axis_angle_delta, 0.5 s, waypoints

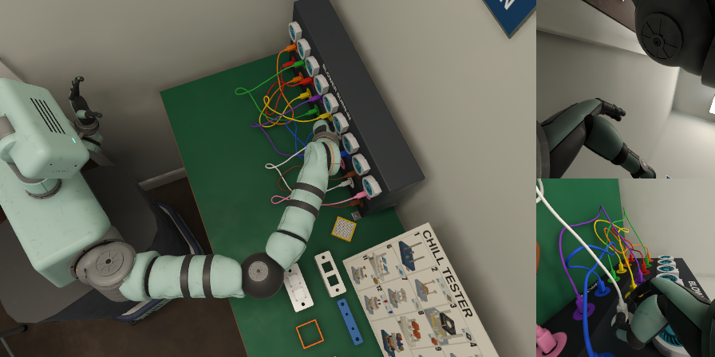R 730 -221 933, 60 -15 -79, 24 97 0, 3, tips 17 28 91, 16 49 92, 5 37 53. L 251 229 983, 52 -50 69, -8 -84 -54, 81, tips 13 10 103, 18 -89 104, 3 -90 105. Base. Camera 333 -470 1875, 18 25 -95, 81 -59 0

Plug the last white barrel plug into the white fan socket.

right position: 1.4 -0.6 -0.2; rotation: -0.14 -0.30 -0.94 0.1; gripper: 0.0; thumb: 0.1 2.2 -1.4; index: 0.4 -2.0 -1.5; middle: 0.0 0.0 0.1
left position: 0.2 0.0 0.0; rotation: -0.46 0.89 -0.02 0.1; thumb: 0.0 0.0 0.0; index: 0.0 0.0 0.0; middle: 0.0 0.0 0.0
base: 0.0 0.0 0.0
